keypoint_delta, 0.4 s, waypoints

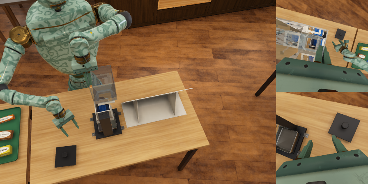R -387 1194 506, 36 84 -39, -73 0 -68, 65. L -231 840 605, 8 94 -34, -97 0 -24, 3. Base. Camera 2109, 1 84 55, 100 -1 0

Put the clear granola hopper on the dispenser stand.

R500500500500500500500500500 L479519483506499501497499499 B500500500
